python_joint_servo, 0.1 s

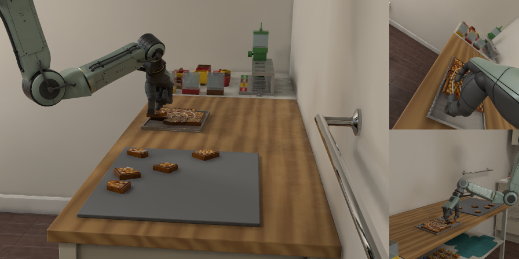R joints -23 8 103 25 -84 -42, 502 288 39, 0 -1 -100, 37 93 -1, 24, tips 22 26 129, 22 86 131, 8 54 76, -13 51 67. Torso joints 685. Base. Camera 331 -1643 513, 15 95 -26, 99 -15 1
arm.servo_j([-0.403, 0.147, 1.791, 0.437, -1.468, -0.734])
arm.gripper.move(0.024)
arm.move_thumb(0.022, 0.026, 0.129)
arm.move_index(0.022, 0.086, 0.131)
arm.move_middle(0.008, 0.054, 0.076)
arm.move_ring(-0.013, 0.051, 0.067)
torso.move(0.685)
base.move(0.000, 0.000, 0.000)

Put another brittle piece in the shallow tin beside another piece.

arm.servo_j([-0.403, 0.152, 1.771, 0.452, -1.456, -0.751])
arm.gripper.move(0.009)
arm.move_thumb(0.022, 0.032, 0.127)
arm.move_index(0.023, 0.079, 0.128)
